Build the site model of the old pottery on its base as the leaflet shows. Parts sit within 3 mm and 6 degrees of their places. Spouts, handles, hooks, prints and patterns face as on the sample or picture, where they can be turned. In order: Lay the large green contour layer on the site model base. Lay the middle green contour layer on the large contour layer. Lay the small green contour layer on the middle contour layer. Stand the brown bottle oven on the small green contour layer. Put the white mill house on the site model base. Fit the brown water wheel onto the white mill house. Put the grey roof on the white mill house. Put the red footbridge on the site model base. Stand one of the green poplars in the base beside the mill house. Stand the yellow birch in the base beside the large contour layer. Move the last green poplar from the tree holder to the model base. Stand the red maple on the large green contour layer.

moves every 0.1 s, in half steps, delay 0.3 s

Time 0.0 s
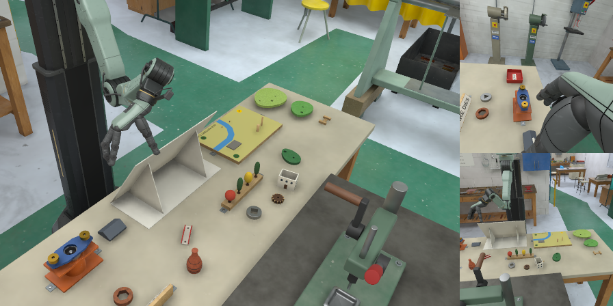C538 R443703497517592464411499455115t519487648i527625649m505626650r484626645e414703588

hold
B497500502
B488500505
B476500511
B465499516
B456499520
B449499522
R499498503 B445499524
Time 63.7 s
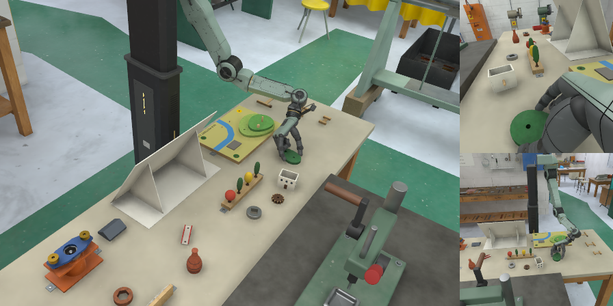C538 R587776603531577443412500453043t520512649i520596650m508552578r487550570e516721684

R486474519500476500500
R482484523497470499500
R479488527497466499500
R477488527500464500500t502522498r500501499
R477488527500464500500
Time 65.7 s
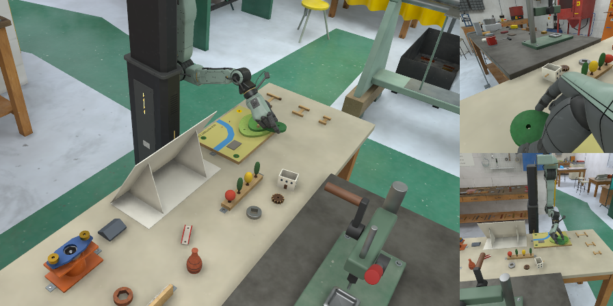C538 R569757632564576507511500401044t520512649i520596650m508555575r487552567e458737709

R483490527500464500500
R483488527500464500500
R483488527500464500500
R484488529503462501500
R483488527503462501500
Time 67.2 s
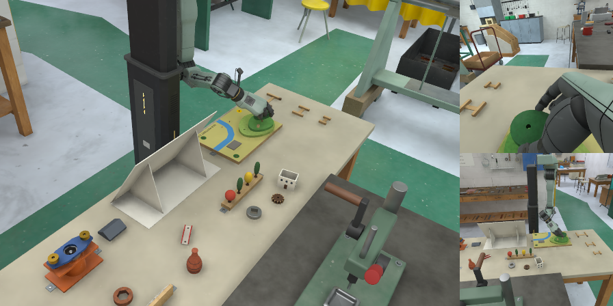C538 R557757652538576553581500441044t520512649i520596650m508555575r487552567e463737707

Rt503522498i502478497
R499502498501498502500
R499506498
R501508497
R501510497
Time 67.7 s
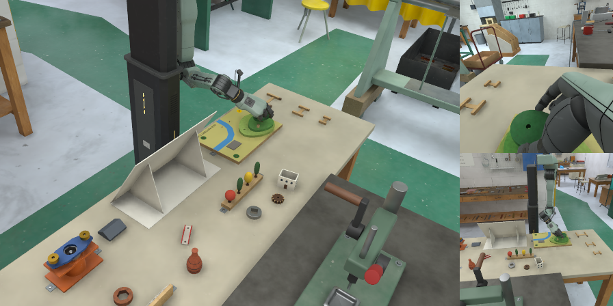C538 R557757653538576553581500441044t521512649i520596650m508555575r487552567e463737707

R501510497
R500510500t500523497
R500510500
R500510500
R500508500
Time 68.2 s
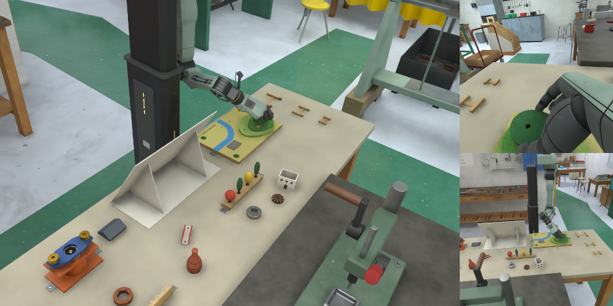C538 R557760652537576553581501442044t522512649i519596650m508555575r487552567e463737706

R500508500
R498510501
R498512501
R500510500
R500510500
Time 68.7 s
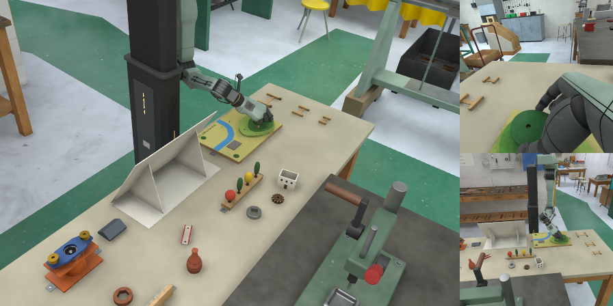C538 R557762652537576553581501442044t521512649i519596650m508555575r487552567e463737707

R500510500500498500500
R500510500
R500508500
R500508500
hold
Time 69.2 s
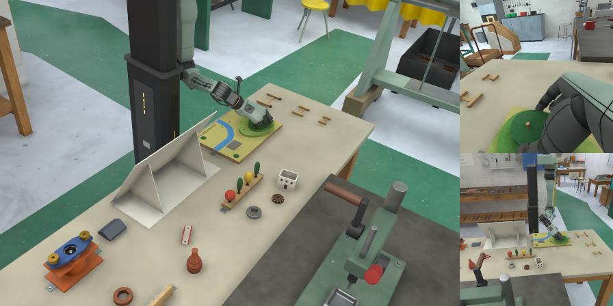C538 R557765652536576554582501443044t521512649i519596650m508555575r487552567e463737707

hold
Rt501520498i502480497
Rt500509500i501491500
Rt500499500i500501500
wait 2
Rt500499500i500501500
Rt500499500i500502500
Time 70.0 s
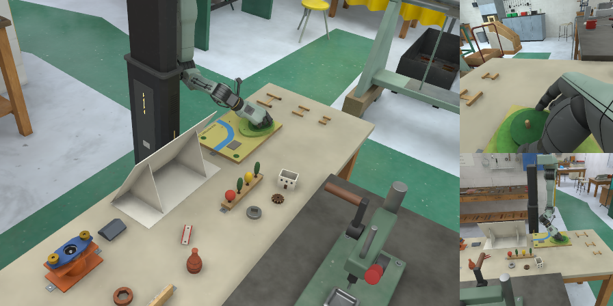C538 R557767652536576554582501443047t521510649i519598650m508555575r487552567e462737707

Rt500495500i500507500m500499502r500499502
Rt500493500i500511500m500498507r500498506
Rt499495500i500510500m500498509r500497508
Rt499499500i500503500m500499509r500498508
R500500500i500499500m500500507r500499506
Rr500500504
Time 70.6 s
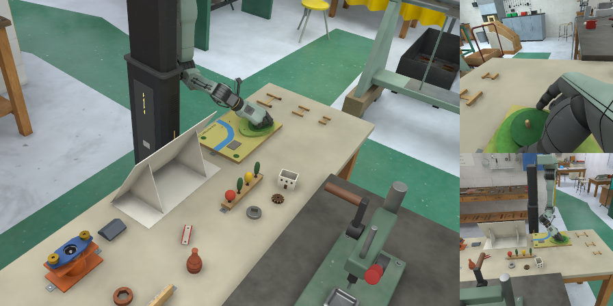C538 R557767652536576554582501443056t521504649i519607650m508553580r487550571e462737707

hold
Rm500500501
R498490496
R495476493
R494458487497500499500
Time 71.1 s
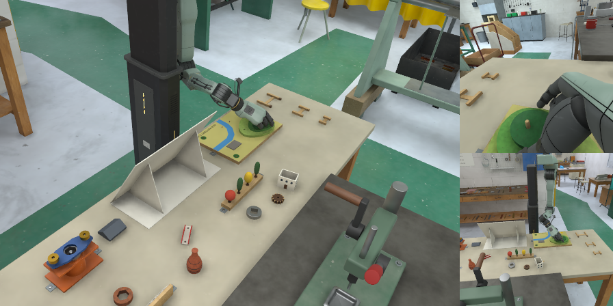C538 R557767652536576554582501443056t519505649i519608650m508552589r487548579e463737707

R496446480496496500500
R509446474488490498500
R524454470481484497500
R535460470477480497500
R540462467474478496500
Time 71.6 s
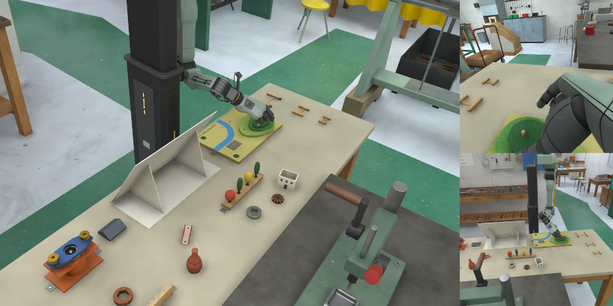C538 R556755647535579551584498445056t519505649i519608650m508552589r487548579e466737702

R542462466472476497500
R542460466470476496500
R542460466470476496500
R540462467472478495500
R540462467472478495500
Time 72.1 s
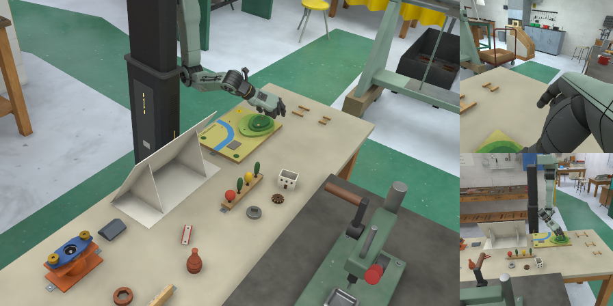C538 R567745638529589536593484467056t519505649i519608650m508552589r487548579e476735687

R539462465470476496500
R540462467470476496500
R540462467472476495500
R540462467472476495500
R540462467470478496500
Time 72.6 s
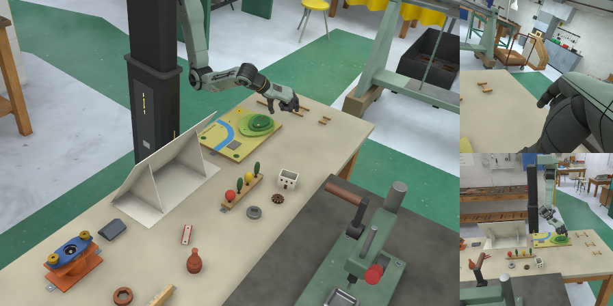C538 R578735628526595516597474495056t519505649i519608650m508552589r487548579e487730674

R540464467470478496500
R540462467472476495500
R538462466472476495500
R538464466470478496500
R535468470472480497500
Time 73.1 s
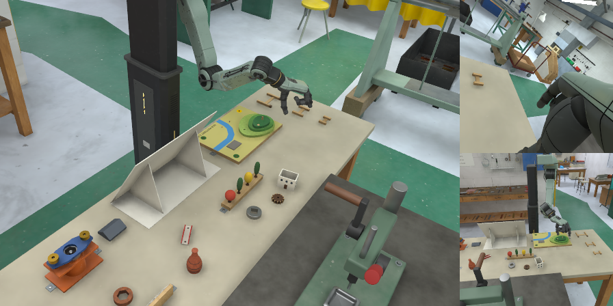C538 R590725617528596496593473525056t519505649i519608650m508552589r487548579e499722663

R531472476477482497500
R522478481483486496500
R514486487488492497500
R506492493495496498500
hold
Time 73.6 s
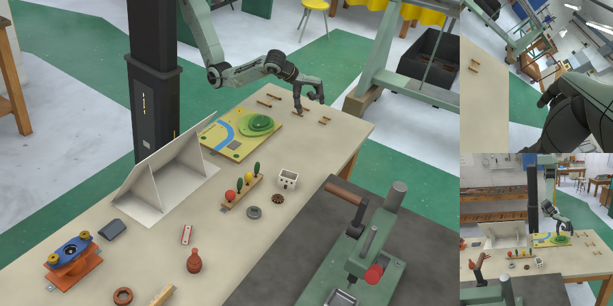C538 R599716609534592480586479547056t519505649i519608650m508552589r487548579e507715656

R500500500500500500500
hold
hold
B498500500
B494500499
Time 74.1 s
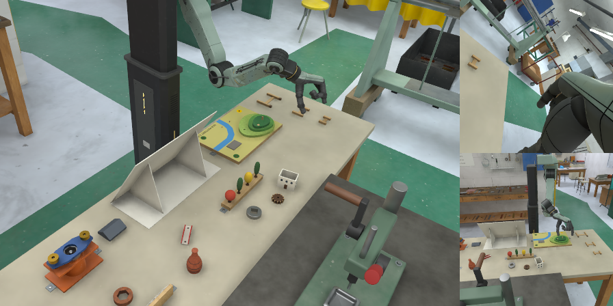C538 R600716608535591478585480549056t519505649i519608650m508552589r487548579e508714655

B487500498
B481500497
B475500496
R497498497 B470500494
B465500493
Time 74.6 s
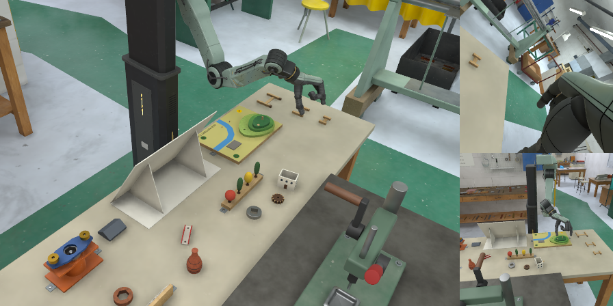C538 R596716604535591478585480549056t519505649i519608650m508552589r487548579e504714651

B460500493
B455500493
B451500492
B448501491
B445501490
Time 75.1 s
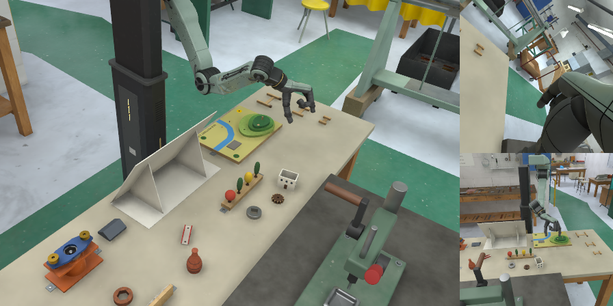C538 R581715585534591477586480547056t519505649i519608650m508552589r487548579e490714635

B442501492
B439500492
B437501491
B436501489
B435501491
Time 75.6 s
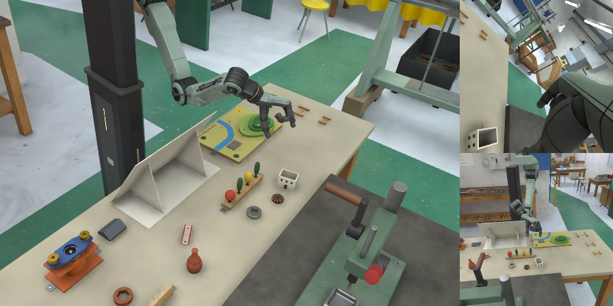C538 R557715557533591476587480544056t519505649i519608650m508552589r487548579e468714610

B435500492
B436501491
B437501489
B439501491
B441500492
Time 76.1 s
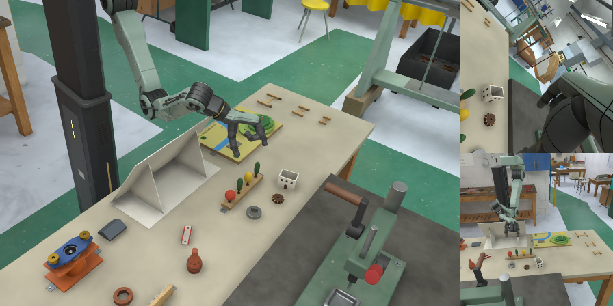C538 R528715526532591475589480540056t519505649i519608650m508552589r487548579e441714582

B444500492
B447500491
B450501491
B454501492
B459500495
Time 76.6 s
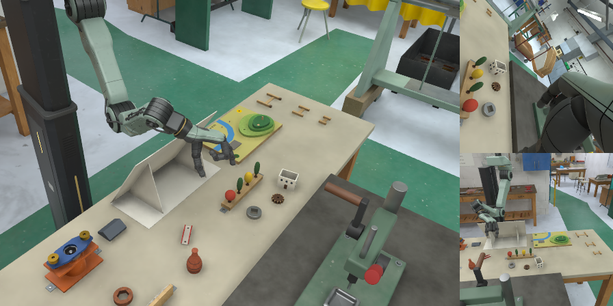C538 R501715499532591474590480537056t519505649i519608650m508552589r487548579e417714559

B464500496
B469500495
B474500495
B480500497
B486500498
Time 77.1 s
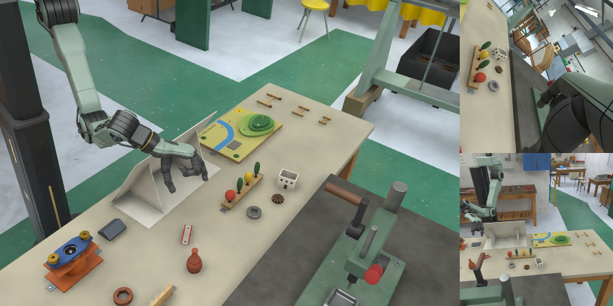C538 R482715481531591473591479535056t519505649i519608650m508552589r487548579e399714543

B492500498
hold
hold
R506508498496498500500
R507520491494494501500
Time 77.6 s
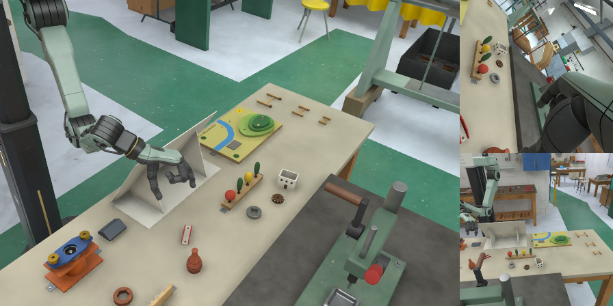C538 R476715476531591473592479534056t519505649i519608650m508552589r487548579e394714538

R511534484489490500500
R517544479483488501500
R524560474478486501500
R528568470476482500500
R528570468474480500500
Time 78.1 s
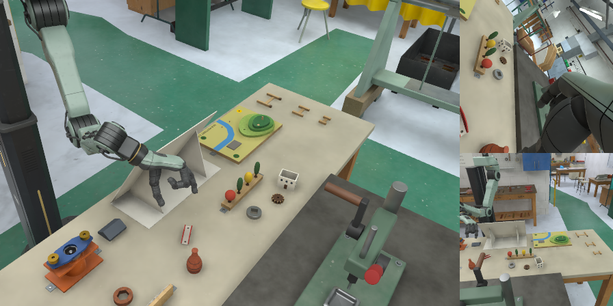C538 R479722472532589467589483542056t519505649i519608650m508552589r487548579e394714538

R528568468474480500500
R523560473476484500500
R518548477480488500500
R513532484487492499500
R507520491491494500500
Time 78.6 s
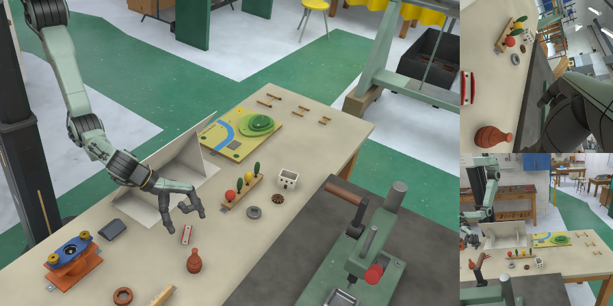C538 R487741463539580454580495559056t519505649i519608650m508552589r487548579e396713538

R503510497
hold
hold
hold
R500510500t500501500i500499500
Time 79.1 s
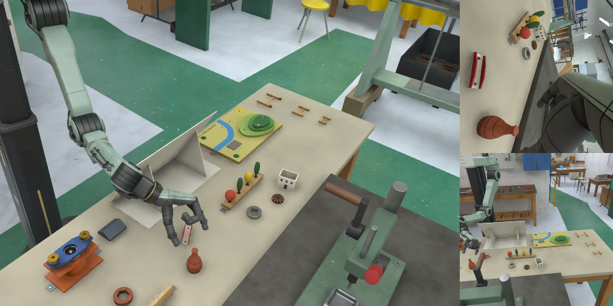C538 R489746461541576450577500563056t519505649i519608650m508552589r487548579e397712537

R499524498t500504500i500496500
R500538496t500508500i500492500
R502548490t500510500i500490500
R509546485t500511500i500489500
R514536483t500510500i500490500
R513526485t500509500i500489500
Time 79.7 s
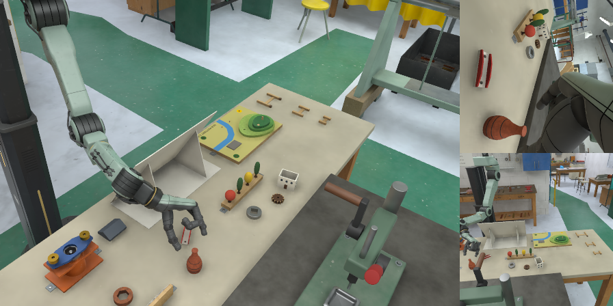C538 R489754460541577450577500563045t520512649i519600650m508552589r487548579e397712537

R509518490t500509500i500495500
R504508494t500503500i500494500
Rt500503500i500496500
R498500501501500502500t500501500i500497500
Rt501508498i501492498m500500498r500500499
